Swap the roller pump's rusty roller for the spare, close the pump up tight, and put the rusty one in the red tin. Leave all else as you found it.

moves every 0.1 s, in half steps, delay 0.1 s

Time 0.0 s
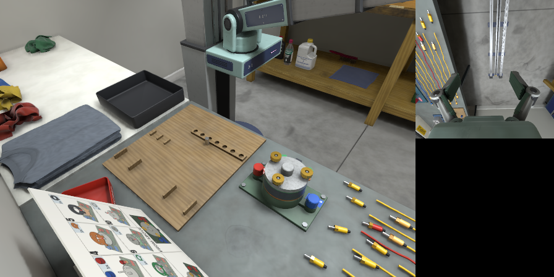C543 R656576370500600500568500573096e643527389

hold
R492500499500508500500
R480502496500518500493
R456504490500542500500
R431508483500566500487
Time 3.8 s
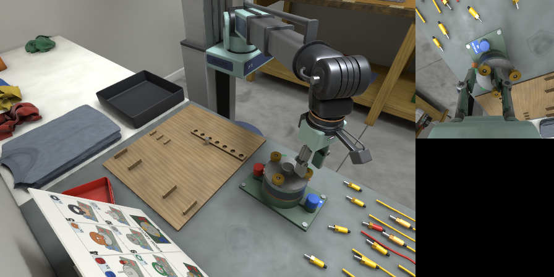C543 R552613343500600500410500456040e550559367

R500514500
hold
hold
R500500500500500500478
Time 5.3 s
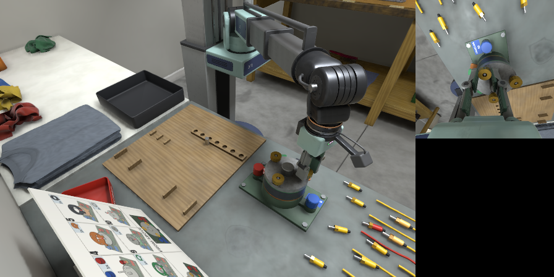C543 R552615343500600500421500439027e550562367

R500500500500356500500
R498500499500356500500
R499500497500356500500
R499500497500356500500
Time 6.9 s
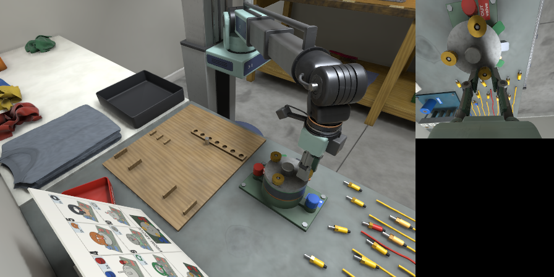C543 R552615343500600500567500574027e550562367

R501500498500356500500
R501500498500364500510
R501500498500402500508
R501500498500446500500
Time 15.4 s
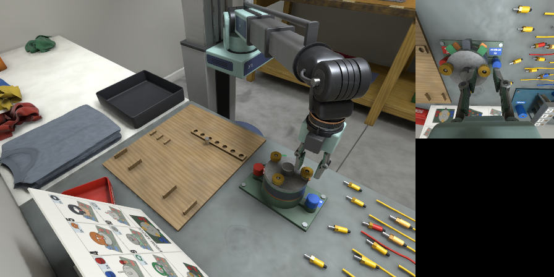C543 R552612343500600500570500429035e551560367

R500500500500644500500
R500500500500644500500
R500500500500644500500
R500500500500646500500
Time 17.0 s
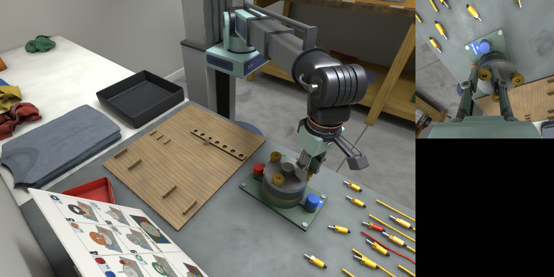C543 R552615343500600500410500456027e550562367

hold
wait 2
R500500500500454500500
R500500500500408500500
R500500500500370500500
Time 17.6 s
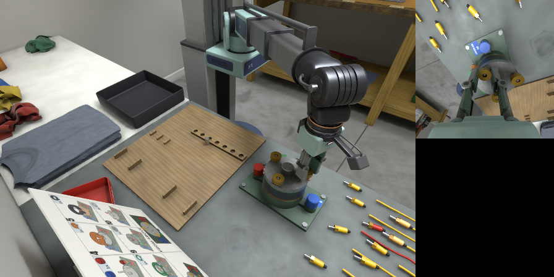C543 R552615343500600500412500452027e550562367

R500500500500360500500
R498500499498356499500
R498500499500356500500
R498500499500356500500
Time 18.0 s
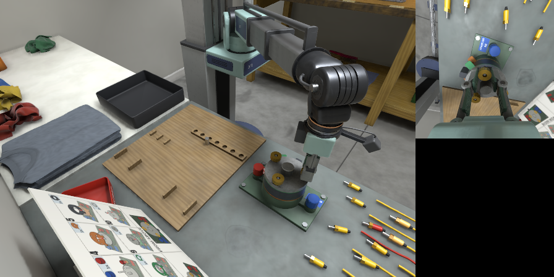C543 R552615343500600500470500405027e551562367

R498500499500356500500
R499500497500354500500
R499500497500354500500
R499500497500354500500
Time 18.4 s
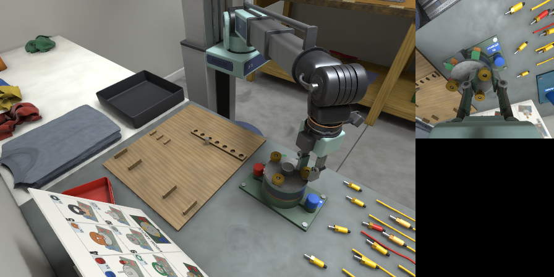C543 R552615343500600500551500414027e550562367

R499500497500356500500
R499500497500356500500
R499500497500356500500
R499500497500356500500
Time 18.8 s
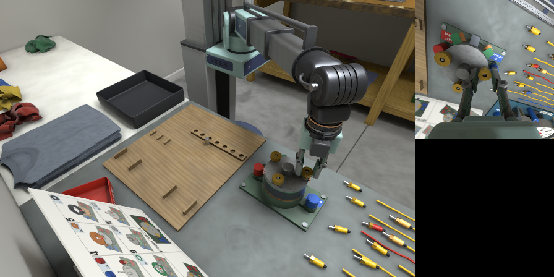C543 R552615343500600500598500480027e550562367

R499500497500356500500
R500500496500356500500
R502500496501354498500
R502500496501354498500
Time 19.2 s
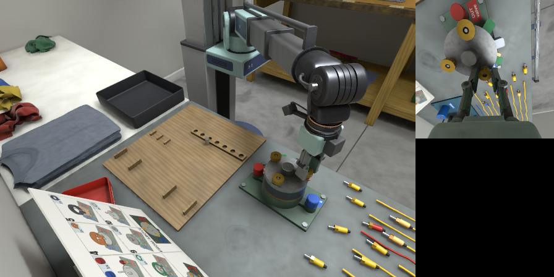C543 R552615343500600500574500567027e550562367

R501500498501354498500
R501500498501356498500
R501500498500364500510
R501500498500402500508
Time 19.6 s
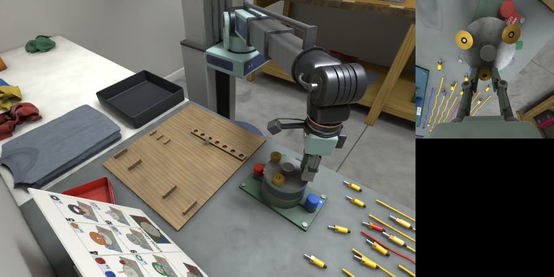C543 R552615343500600500500500600027e550562367

R501500498500446500500
hold
R500498500
R500490500
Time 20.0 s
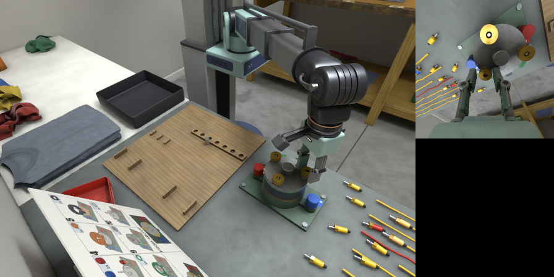C543 R552615343500600500468500595035e550562367

R500482500500508500500
R500482500500546500500
R500488500500590500500
R500496500500626500500
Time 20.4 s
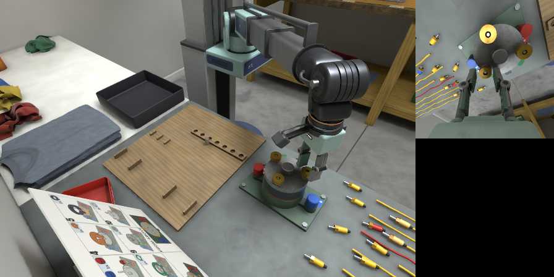C543 R552613343500600500474500597035e550560367

R500498500500640500500
R500500500500644500500
R500500500500644500500
R500500500500644500500
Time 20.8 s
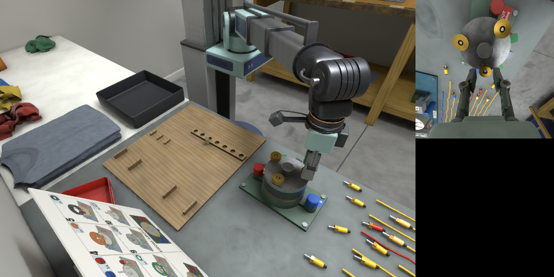C543 R552612343500600500547500588035e550560367

R500500500500644500500
R500500500500644500500
R500500500500644500500
R500500500500644500500
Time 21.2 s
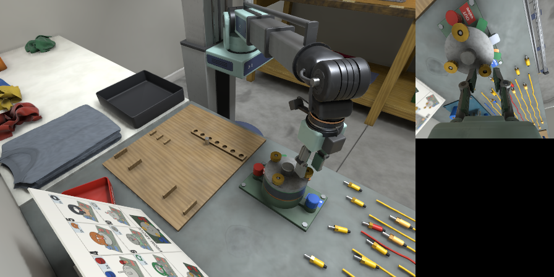C543 R552612343500600500597500525035e550560367

R500500500500644500500
R500500500500646500500
R500500500500646500500
R500500500500644500500
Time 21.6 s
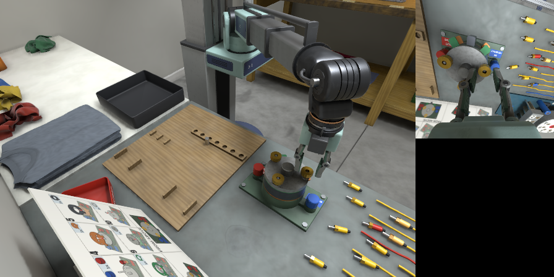C543 R552612343500600500584500445035e550560367

R500500500500644500500
R500500500500644500500
R500500500500644500500
R500500500500644500500
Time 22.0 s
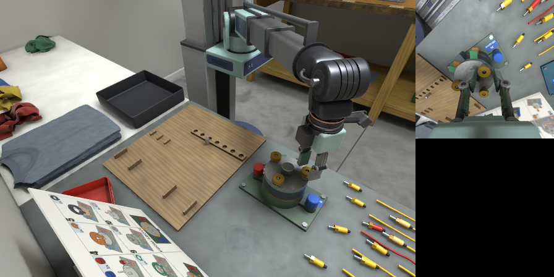C543 R552612343500600500516500401035e550560367

R500500500500644500500
R499500502500646500500
R499502502500638500500
R500510500500598500500
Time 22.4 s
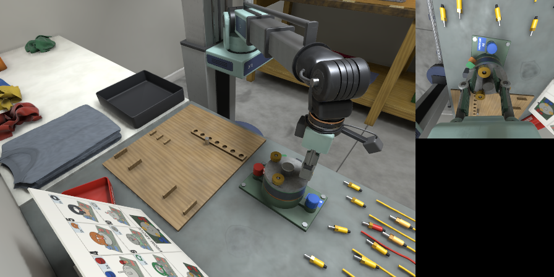C543 R552612343500600500437500422035e550560367

R500518500500554500500
R500518500
hold
hold
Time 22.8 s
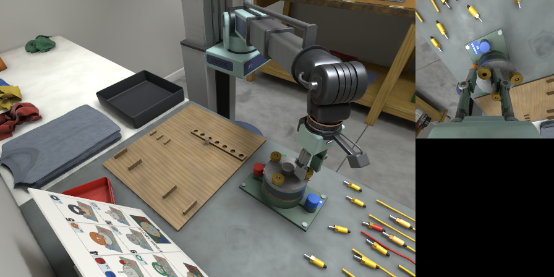C543 R552615343500600500410500456035e550562367

R500502500500498500483
hold
hold
hold
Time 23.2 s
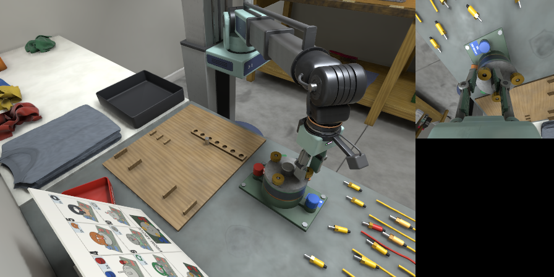C543 R552615343500600500410500456032e550562367

hold
hold
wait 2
R501500498499454502500
R501500498499408502500
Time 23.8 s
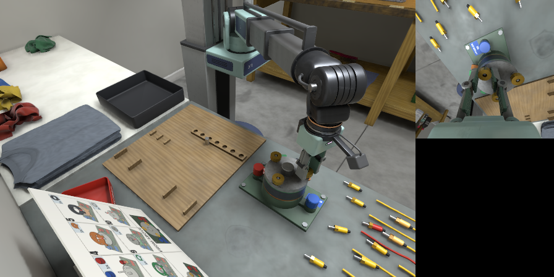C543 R552615343501600500411501455026e550562367

R501500498500372500500
R500500500500360500500
R500500500498356499500
R500500500498356499500
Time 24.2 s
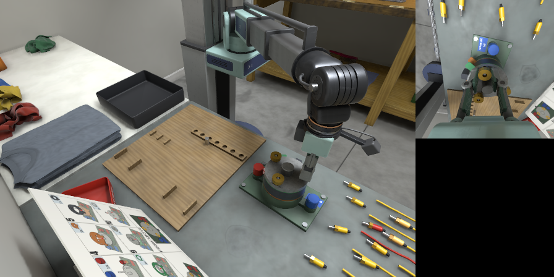C543 R552615343500600500461500408026e550562367

R499500497500356500500
R499500497500356500500
R499500497500354500500
R499500497498354499500
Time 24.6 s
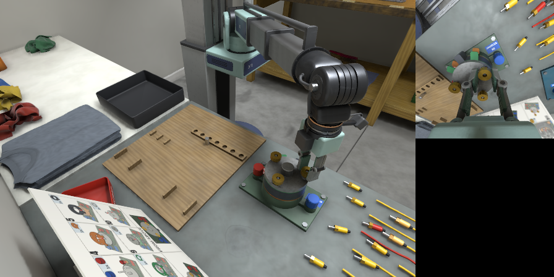C543 R552615343500600500541500409026e550562367

R499500497500356500500
R499500497500356500500
R501500498500356500500
R501500498498356499500
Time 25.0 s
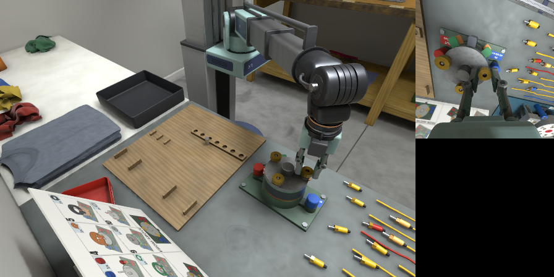C543 R552615343500600500598500480026e550562367

R501500498500356500500
R499500497500354500500
R499500497500354500500
R501500498500354500500
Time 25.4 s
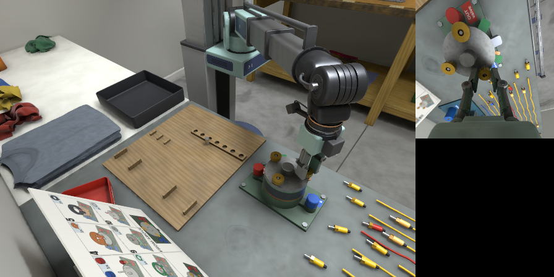C543 R552615343500600500587500550026e550562367

R501500498500356500500
R501500498501356498500
R501500498501356498500
R501500498500362500510
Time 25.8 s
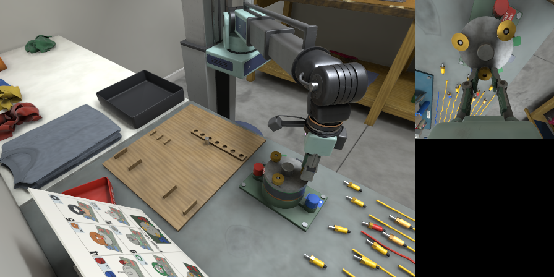C543 R552615343500600500521500598026e550562367

R501500498500402500509
R501500498500446500500
hold
R500498500
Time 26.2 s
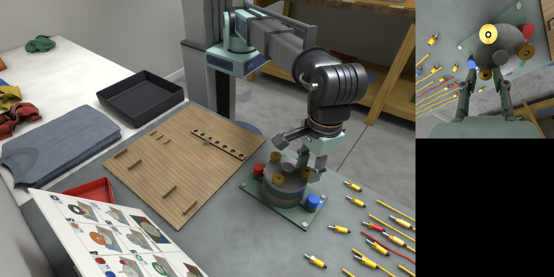C543 R552615343500600500469500595035e550562367

R499490502
R500482500500508500500
R500484500500546500500
R500490500500592500500
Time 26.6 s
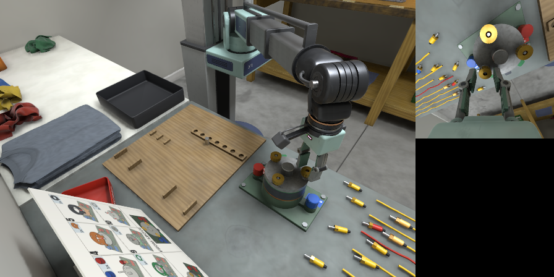C543 R552613343500600500470500595035e550561367

R500496500500626500500
R500498500500640500500
R500500500500642500500
R500500500500644500500
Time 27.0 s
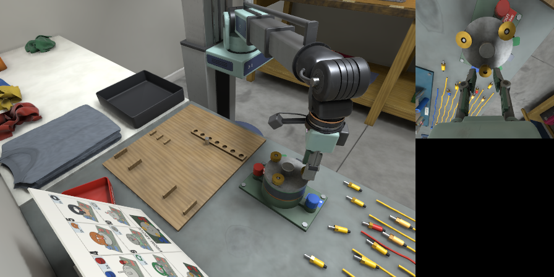C543 R552612343500600500537500593035e550560367

R500500500500644500500
R500500500500644500500
R500500500500644500500
R500500500500644500500
